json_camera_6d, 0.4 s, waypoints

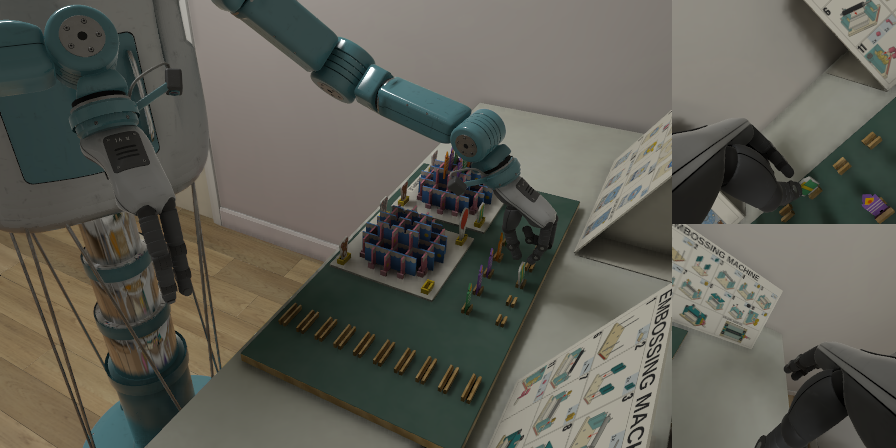R -184 33 634, 3 83 56, 48 48 -73, 96, tips 15 -12 123, 21 106 124, 4 106 125. L 321 53 1015, 5 83 55, -86 -25 45, 1, tips 15 -35 124, 16 -58 126, 6 -43 74. Base. Camera 710, -3 -82 -56
{"right": {"position": [-0.184, 0.033, 0.634], "rotation": [0.877, -0.290, 0.383, 0.480, 0.485, -0.731], "gripper": 0.096, "thumb": [0.015, -0.012, 0.123], "index": [0.021, 0.106, 0.124], "middle": [0.004, 0.106, 0.125]}, "left": {"position": [0.321, 0.053, 1.015], "rotation": [-0.507, 0.496, -0.705, -0.860, -0.245, 0.447], "gripper": 0.001, "thumb": [0.015, -0.035, 0.124], "index": [0.016, -0.058, 0.126], "middle": [0.006, -0.043, 0.074]}, "base": [0.000, 0.000, 0.000]}

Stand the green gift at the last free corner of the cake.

{"right": {"position": [-0.184, 0.034, 0.634], "rotation": [0.877, -0.290, 0.383, 0.480, 0.485, -0.731], "gripper": 0.096, "thumb": [0.015, -0.012, 0.123], "index": [0.021, 0.106, 0.124], "middle": [0.004, 0.106, 0.125]}, "left": {"position": [0.321, 0.080, 1.034], "rotation": [-0.515, 0.494, -0.700, -0.856, -0.249, 0.454], "gripper": 0.001, "thumb": [0.015, -0.035, 0.124], "index": [0.016, -0.059, 0.126], "middle": [0.006, -0.043, 0.074]}, "base": [0.000, 0.000, 0.000]}
